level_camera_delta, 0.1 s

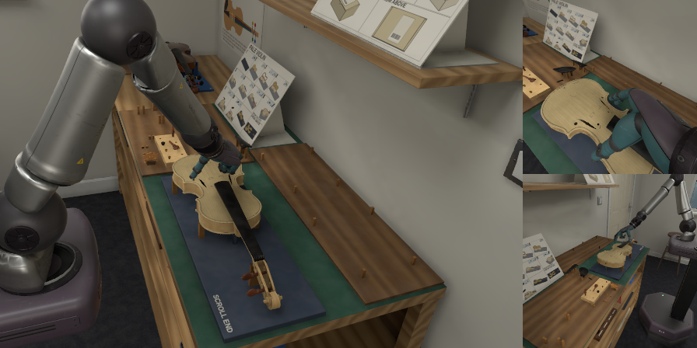R -78 603 1009, -28 90 32, 77 1 64, 96, tips 15 -12 123, 24 106 124, 7 106 125, -10 40 66, -21 39 60. Base. Camera 775, 4 52 86, 100 -8 0

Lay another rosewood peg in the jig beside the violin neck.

R486495518500510499500t500500500i500500500m500500500r500499500l500500500 B500500500
